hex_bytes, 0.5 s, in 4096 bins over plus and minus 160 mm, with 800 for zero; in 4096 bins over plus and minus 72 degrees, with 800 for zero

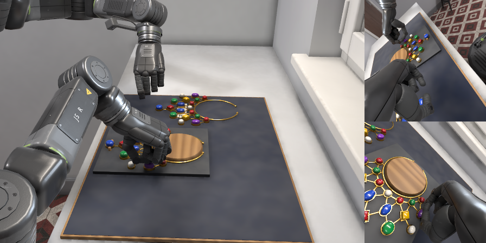R -62 464 660, 1 100 0, 99 -1 13, 0, tips 17 41 106, 20 50 107, 7 45 63, -10 43 56, -22 42 51. L -97 445 942, 0 100 0, 0 0 100, 7, tips 17 -31 106, 18 -63 108, 6 -43 74, -10 -40 66, -21 -39 60. Base. Camera 491, 0 48 88, 100 -1 0

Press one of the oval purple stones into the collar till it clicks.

81180079E800800800FFF80180A7FB7FB80C80A8007FF7F48038077F27FC8007F47F97FF803800800800EC2800800800800800800800800800800800800800800800800800800
